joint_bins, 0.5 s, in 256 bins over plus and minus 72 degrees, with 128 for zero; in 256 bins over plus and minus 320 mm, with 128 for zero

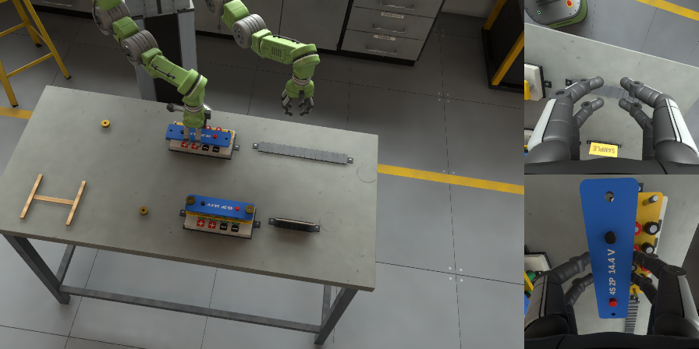R joints -24 12 61 39 121 146 -10, 542 5 125, 0 0 -100, -91 42 1, 52, tips 18 -34 146, 18 34 146, -18 34 146, -18 -34 146. L joints 20 10 62 46 104 165 -19, 540 364 154, 0 1 -100, 23 97 0, 22, tips 18 19 146, 18 -19 146, -18 -19 147, -18 19 146. Torso joints 751. Base. Camera 1589 -177 1548, -49 21 -84, 29 95 6

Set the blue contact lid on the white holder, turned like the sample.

122 115 137 134 124 133 129 76 128 128 128 128 128 128 128 128 128 128 128 128 128 128 128 128 128 128 128 46 128 128 128 128 128 128 128 128 128 128 128 128 128 128 128 128
